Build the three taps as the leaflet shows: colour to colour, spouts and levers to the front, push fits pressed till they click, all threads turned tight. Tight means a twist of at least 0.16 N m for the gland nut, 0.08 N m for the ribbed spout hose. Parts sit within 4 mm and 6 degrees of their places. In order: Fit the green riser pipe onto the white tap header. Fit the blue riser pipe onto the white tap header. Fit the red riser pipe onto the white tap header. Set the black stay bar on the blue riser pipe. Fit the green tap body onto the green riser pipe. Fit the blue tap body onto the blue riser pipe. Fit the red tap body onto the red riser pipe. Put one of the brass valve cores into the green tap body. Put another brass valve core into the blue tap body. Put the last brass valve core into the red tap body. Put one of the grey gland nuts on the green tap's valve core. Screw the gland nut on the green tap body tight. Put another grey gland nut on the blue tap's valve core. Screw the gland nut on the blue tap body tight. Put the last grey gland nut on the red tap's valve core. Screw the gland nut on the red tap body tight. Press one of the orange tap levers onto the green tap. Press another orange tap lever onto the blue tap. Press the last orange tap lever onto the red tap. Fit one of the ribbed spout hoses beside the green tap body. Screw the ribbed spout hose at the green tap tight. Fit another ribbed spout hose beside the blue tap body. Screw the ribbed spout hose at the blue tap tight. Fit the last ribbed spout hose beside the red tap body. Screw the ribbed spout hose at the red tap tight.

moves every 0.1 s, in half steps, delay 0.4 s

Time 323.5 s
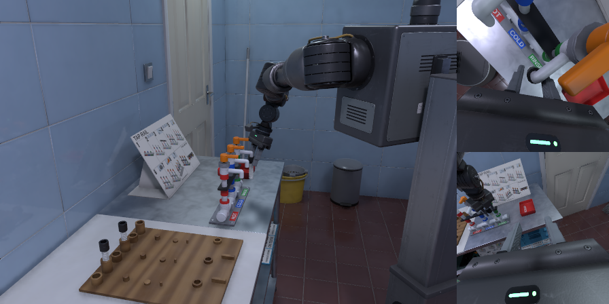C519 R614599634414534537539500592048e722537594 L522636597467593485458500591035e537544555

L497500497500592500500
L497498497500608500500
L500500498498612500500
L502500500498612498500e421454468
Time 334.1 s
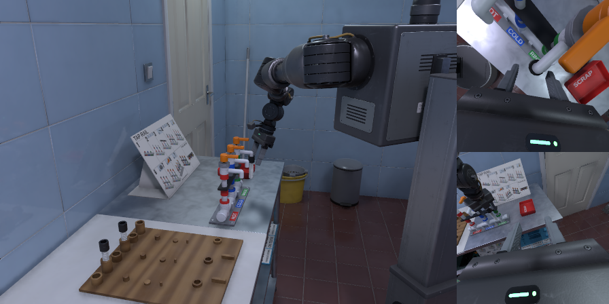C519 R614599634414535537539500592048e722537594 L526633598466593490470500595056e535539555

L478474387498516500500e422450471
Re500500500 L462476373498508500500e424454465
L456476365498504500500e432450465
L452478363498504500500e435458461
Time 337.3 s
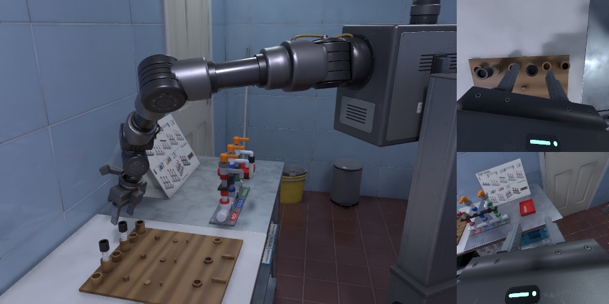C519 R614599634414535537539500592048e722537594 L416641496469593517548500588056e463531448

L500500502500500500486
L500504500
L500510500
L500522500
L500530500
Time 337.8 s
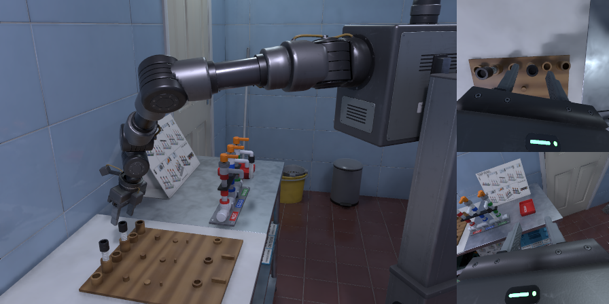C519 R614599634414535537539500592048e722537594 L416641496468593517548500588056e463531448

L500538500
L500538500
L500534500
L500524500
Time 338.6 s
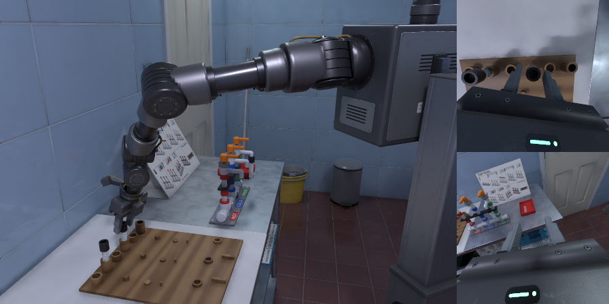C519 R614599634414535537539500592048e722537594 L415650496469593517548500588042e462536454

hold
hold
hold
hold
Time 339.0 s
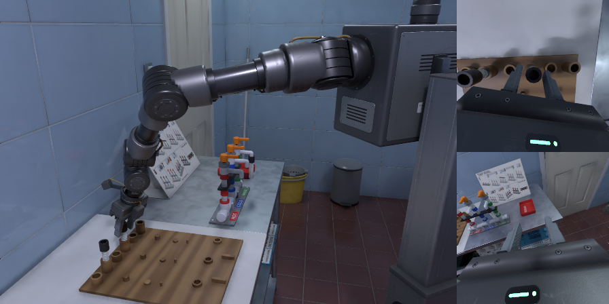C519 R614599634414535537539500592048e722537594 L416652496468593517548500588042e462537455

L502498500
hold
hold
L500500500
hold
L500500500500500500460
L500500500500500500460
L500500500500500500460
L500500500500500500471
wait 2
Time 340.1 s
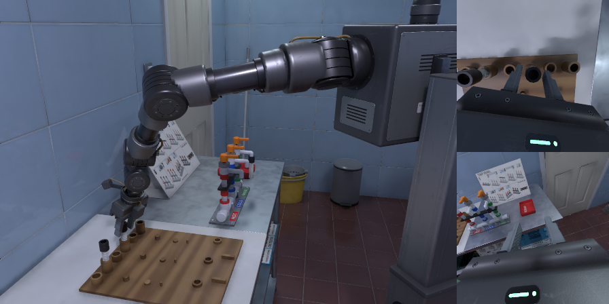C519 R614599634414535537539500592048e722537594 L416652496468593517548500588042e462537455

L500498500
L500486500
L500470500
L500450500
L502436498
L504420501
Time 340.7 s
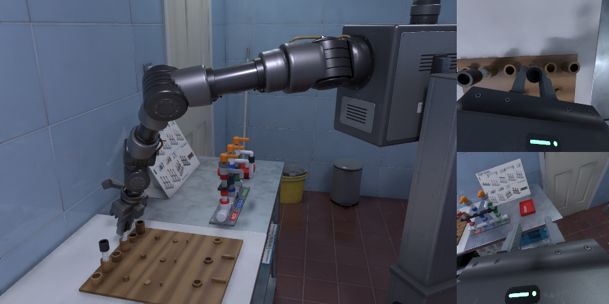C519 R614599634414535537539500592048e722537594 L416652496468593517548500588025e462537455

L509412504
L525418509500502500500
L546434514500504500500
L569456523
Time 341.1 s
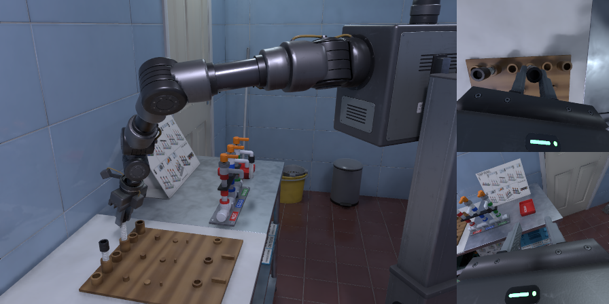C519 R614599634414534537539500592048e722537594 L416642496468593517548500588025e463532450

L589472532500506498500
L612492541498508498500
L627504546498508500500
L637510548500508500500
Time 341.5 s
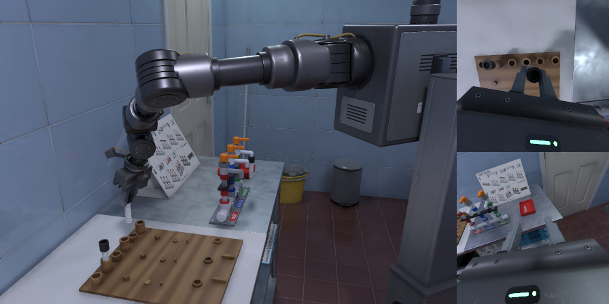C519 R614599634414534537539500592048e722537594 L420628498468593518549500587025e464527440

L639510549500508500500
L639512549500508498500e485512577
L639512549500508498500e487516599
L635510548500508498500e491516619
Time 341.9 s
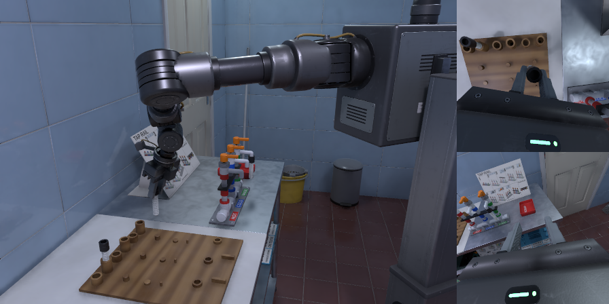C519 R614599633414535537539500592048e722537594 L444625506469593519553500585025e464527440

L635512548498508500500
L635512550498508500500
L635514550498508500500
L634514554500506500500e563528716
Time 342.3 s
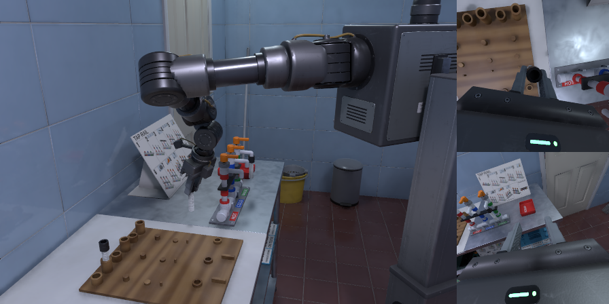C519 R614599633414535537539500592048e722537594 L471627516471593521557500582025e462529454

L627516558500506500500e591512720
L613516565500508500500e607498697
L593518573500510500500e597492648
L566518582500514500500e567498588
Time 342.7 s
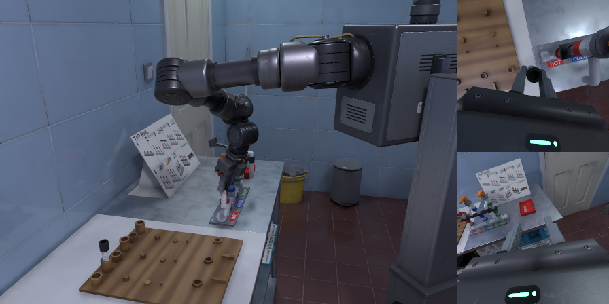C519 R614599634414535537539500592048e722537594 L497630525472593522562500578025e464535485

L544518589500520498500e533506536
L518518594500526498500e500514498
L502516597500528498500
L489514588500526498500
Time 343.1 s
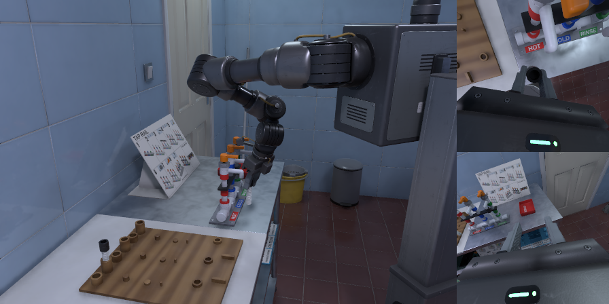C519 R614599634414535537539500592048e722537594 L518633539473593524567500574025e482536523

L488510575502524500500
L492508556502518500500
L494504538502512500500
L496502520
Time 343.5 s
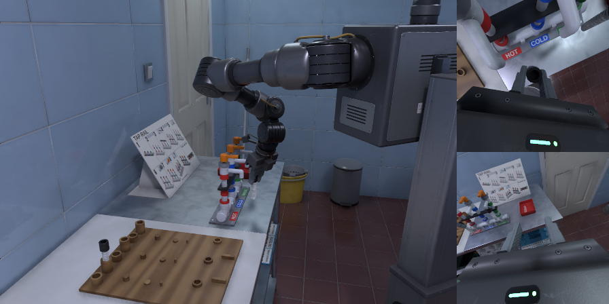C519 R614599633414535537539500592048e722537594 L521637557478594527578501562025e486538527

L496500507
L500500500500502500500
hold
hold
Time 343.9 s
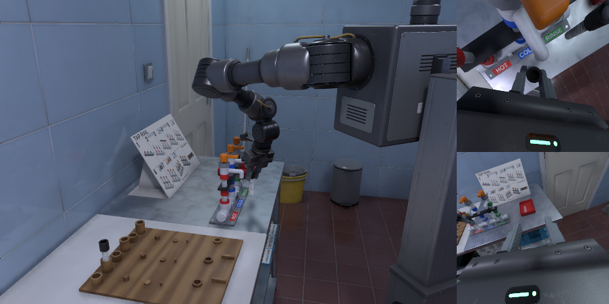C519 R614599634414534537539500592048e722537594 L520638567481593530585500553025e485538526

hold
hold
L498500500
L497500503500504498500
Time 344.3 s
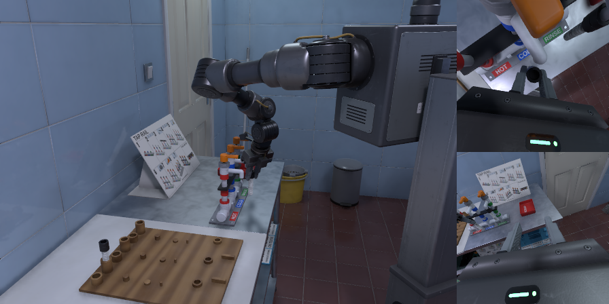C519 R614599634414535537539500592048e722537594 L520639568481593530585500553025e485538526

L494498507500510498500
L494498509500512500500
L492498508500512500500
L494500509500512500500
L492498510500512500500
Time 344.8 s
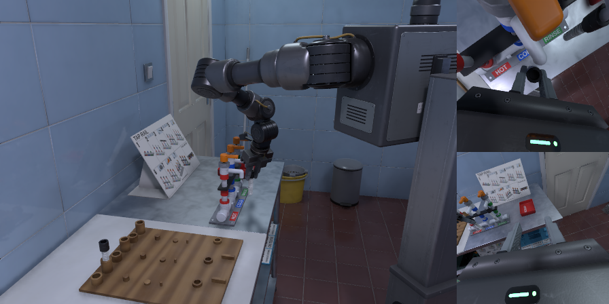C519 R614599634414535537539500592048e722537594 L519639568482593531586500551025e485538526

L494498511500512500500
L494498509500512500500
L494500509500512500500
L492498508500512500500
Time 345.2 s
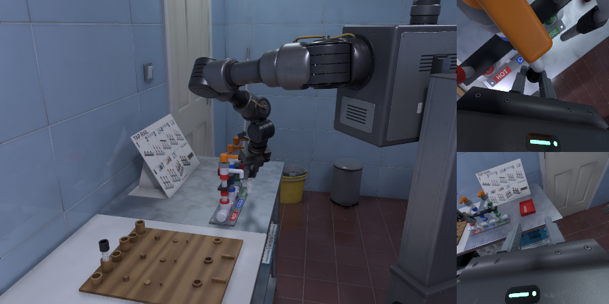C519 R614599634414535537539500592048e722537594 L518638570485593532590500544025e483538523

L494498509502512498500
L494498509502512500500
L497496505500508500500
L498492502
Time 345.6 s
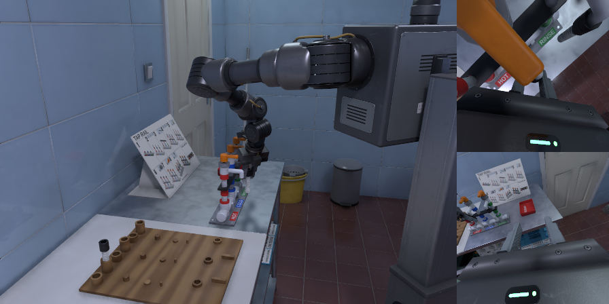C519 R614599634414535537539500592048e722537594 L517638572487594533593500536025e482537522

L500490500
L500492498
L500492498
L500492498e501488504
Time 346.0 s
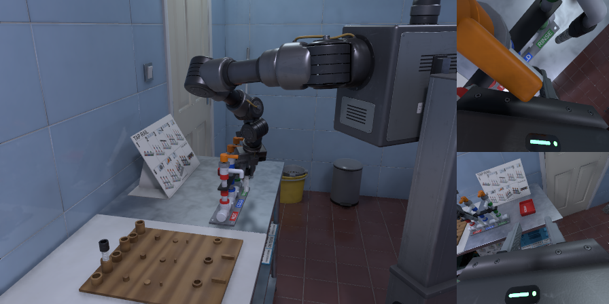C519 R614599634414535537539500592048e722537594 L516638573490593534595500530025e480536520

L500490500
L500490500
L500500500500500500500
hold
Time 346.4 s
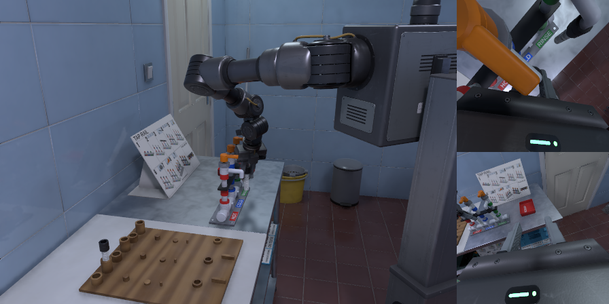C519 R614599634414534537539500592048e722537594 L516636573490593534595500530025e480535520

hold
hold
hold
hold
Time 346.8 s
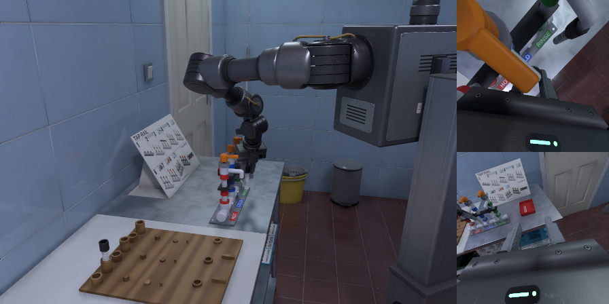C519 R614599634414535537539500592048e722537594 L516635573490593534595499530025e480534520

L498498498500474502500
L498498498498446502500
L498498498498416502500
L498498498498400502500e565510569
L498498498498388502500e578504576
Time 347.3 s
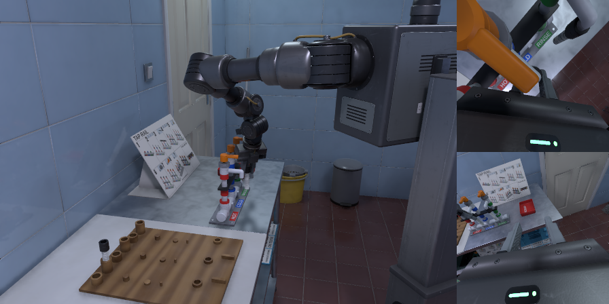C519 R614599634414535537539500592048e722537594 L516635573490593534595499531025e480534520

L498498498498380502500e589486581
L499498496498378502500e585474572
L499500496498378500500e576480557
L499500496498378500500e562486542
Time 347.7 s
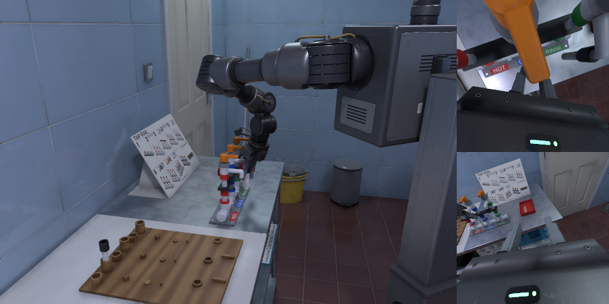C519 R614599634414534537539500592048e722537594 L516635573473593523564499577025e488536530

L499500496498380500500e550498531
L500502498498396500500e538502521
L500502498498420500500e524506511
L500502498500452500500
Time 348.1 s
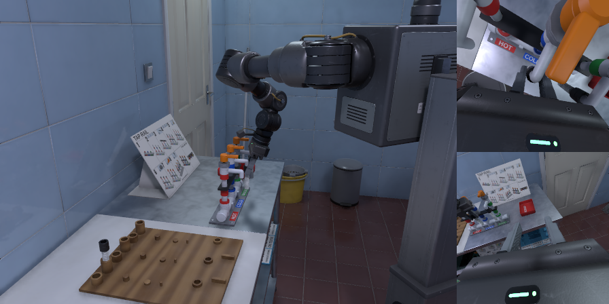C519 R614599634414534537539500592048e722537594 L516635573465593496488499599025e504533543

hold
hold
hold
L498502498498500498510
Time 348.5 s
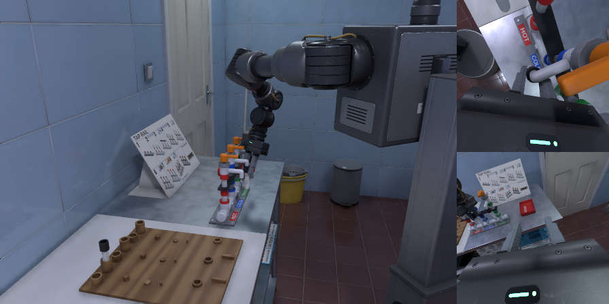C519 R614599634414534537539500592048e722537594 L516635573474593476430499572025e511533548

L498502498498500498509
hold
L500502498500502500500
L500500500500512500500
L500498502500536500500e502482502
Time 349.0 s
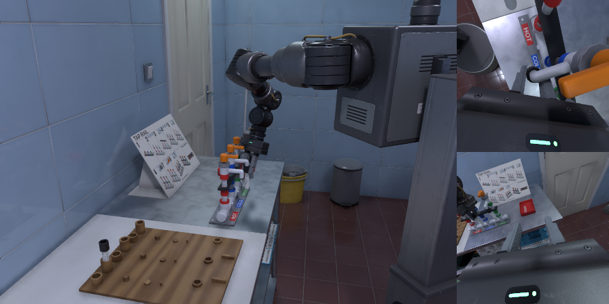C519 R614599634414534537539500592048e722537594 L516635573475593474427499568025e512534548

L500498502500566500500
L500498500500594500500
L500500498500612500500e470476485
L500500500500620498500e453488473
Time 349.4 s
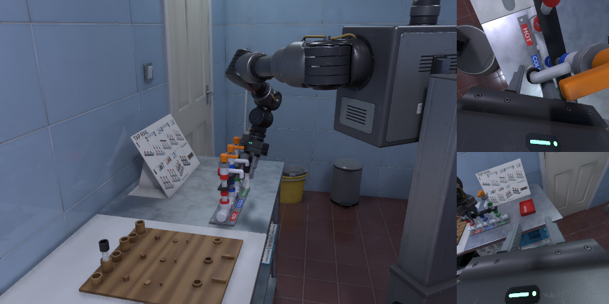C519 R614599634414535537539500592048e722537594 L516635572475593475429500570034e512534548

L500500500500622498500e432504457
L498500502500622500500e415516441
L500500502500620500500e411520429
L500500500500618500500
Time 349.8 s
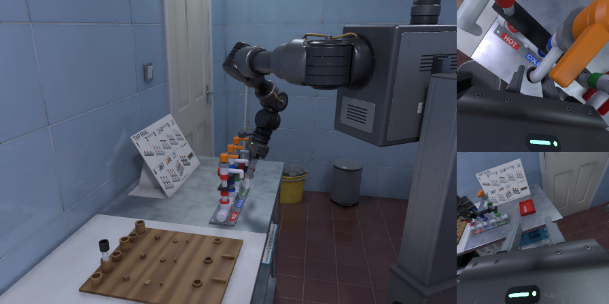C519 R614599634414534537539500592048e722537594 L516635573464593496488500599034e509529547

L500498500500608500500e419500423
L500498500502592500500e433510424
L502500502502568500500
L500500500500536498500
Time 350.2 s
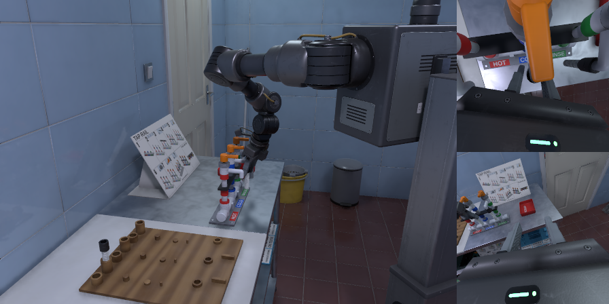C519 R614599634414535537539500592048e722537594 L516635573473594523564500577034e495531537

hold
L502500500500502500500
hold
hold
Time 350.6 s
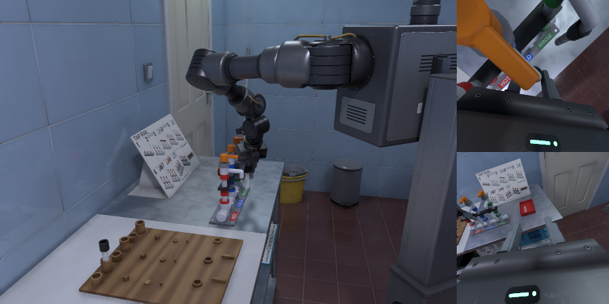C519 R614599633414535537539500592048e722537594 L516635573488593534594500534034e482532523

L498500500500500500466
hold
hold
hold
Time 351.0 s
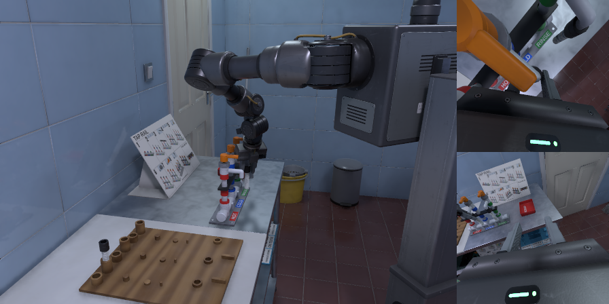C519 R614599634414534537539500592048e722537594 L516635573490593534596500528034e481532522

L498500500500498500500
L498500500500480500500
L498500500500454500500
L498500500500422500500
L498500500500398500500
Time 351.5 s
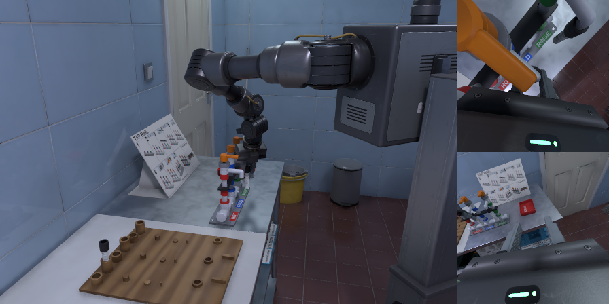C519 R614599634414534537539500592048e722537594 L516635573490593534596500528026e481532522

L498500500500384500500
L498500498500380500500e581502571
L498500498500378500500e583480569
L498500498500378500500e576478557
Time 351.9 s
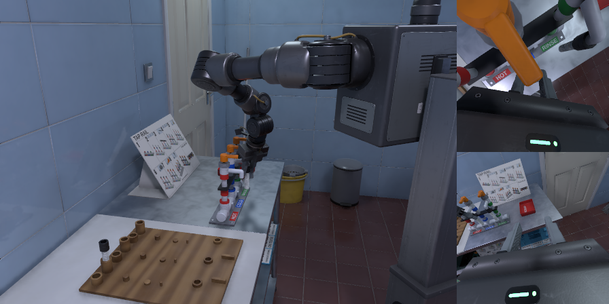C519 R614599633414534537539500592048e722537594 L516635573481593531585499553026e485533527

L498500498500378500500e562488542
L498500498500380500500e550496531
L498500498500396500500e538498523
L498500498500416500500e526496514
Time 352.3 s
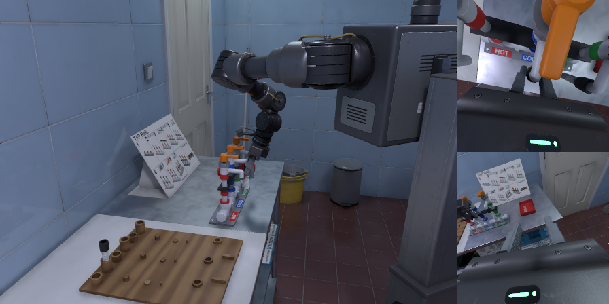C519 R614599634414534537539500592048e722537594 L516635573465593504511500599026e500534541

L498500498500450500500
hold
hold
hold
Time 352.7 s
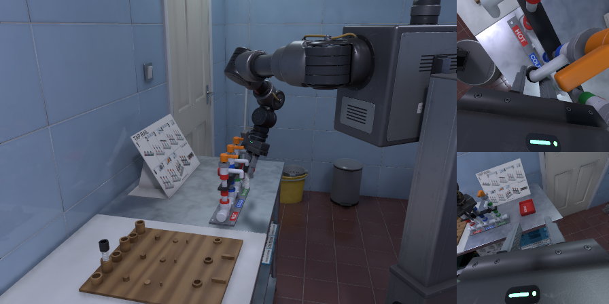C519 R614599634414534537539500592048e722537594 L516635573470593481446500584026e511532547

L498500498500500500510
L498500498500502500508
hold
hold
L502500500500510500500
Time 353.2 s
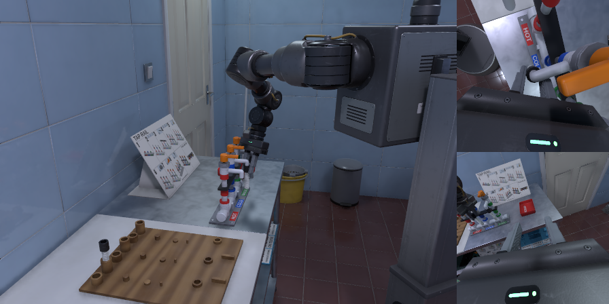C519 R614599634414534537539500592048e722537594 L516635573475593474428500570026e512532548

L502500500500532500500
L500500502500562500500
L498500502500592500500
L498498500500610500500e470478485
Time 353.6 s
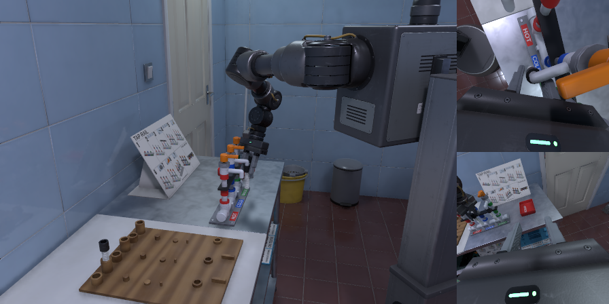C519 R614599634414535537539500592048e722537594 L515635573475593475429500570034e512532548

L500500498500620498500e453488473
L500500500500620498500e432506457
L500500500500620500500e417520441
L500500500500622500500
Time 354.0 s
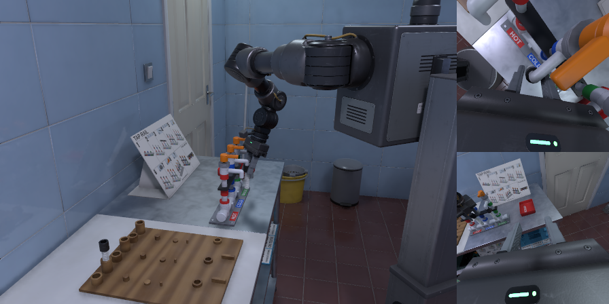C519 R614599634414534537539500592048e722537594 L515635573467593485459500591034e511529548

L500500502502620500500
L500500502502612500500e420498423
L500500500500594500500e427510423
L500500500500570498500
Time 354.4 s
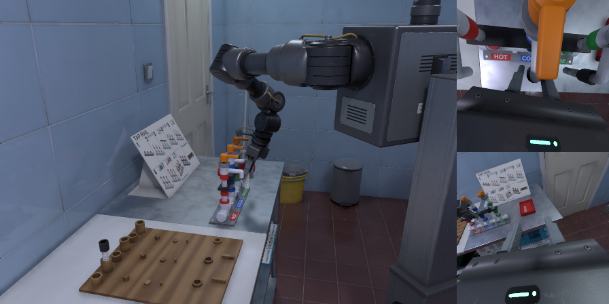C519 R614599634414534537539500592048e722537594 L516635573469594516547500588034e499529540

L500500500500540498500
hold
hold
hold
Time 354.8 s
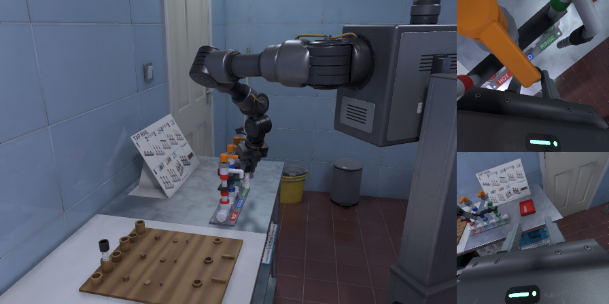C519 R614599633414534537539500592048e722537594 L516635573486593533593500538034e484530527

L500500500500500500466
hold
hold
hold
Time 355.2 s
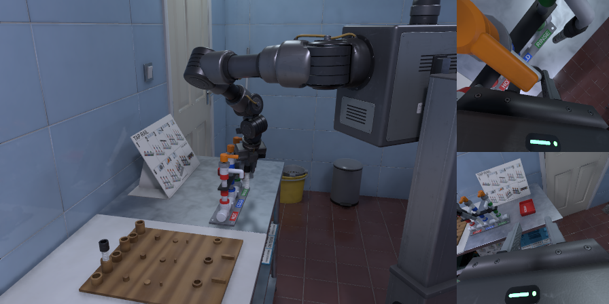C519 R614599634414535537539500592048e722537594 L516635573491593535596500527034e481530522

hold
L498500500500484500500
L498500500500462500500
L498500500500432500500
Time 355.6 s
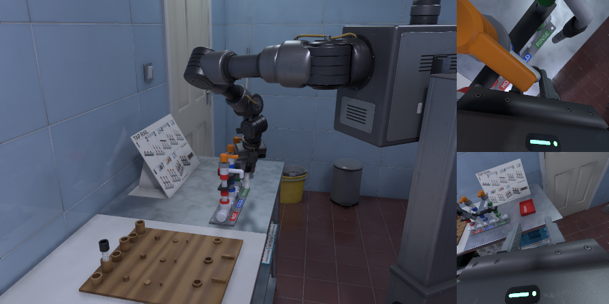C519 R614599634414534537539500592048e722537594 L516635573491593535596499526025e481530522

L498500500500408500500
L498500500500392500500
L498500498500388500500e574514565
L498500498500388500500e576500564
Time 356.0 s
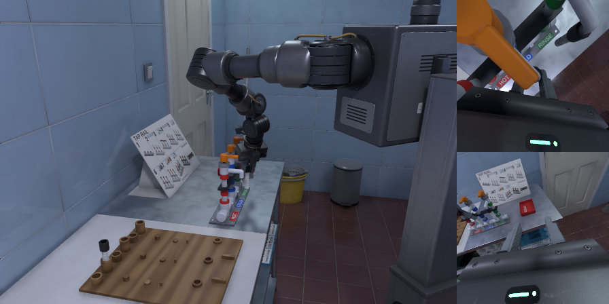C519 R614599634414534537539500592048e722537594 L516635573486593533591499541025e482531524

L498500498498388500500e575488559
L498500498500388500500e564488547
L500500498500388500500e555492537
L500500498500400500500
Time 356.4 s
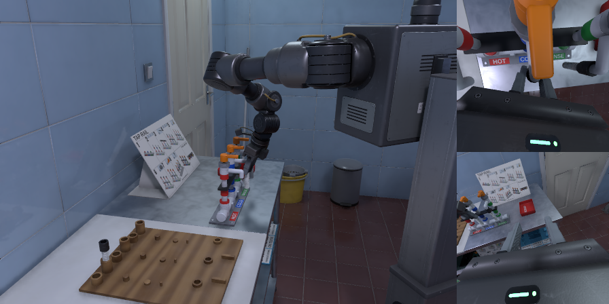C519 R614599634414534537539500592048e722537594 L516635573468593516542499591025e494534535

L500500498500416500500e533500519
L500500498500434500500
L500500498500450500500e516496510
L500500498500462500500e511496506
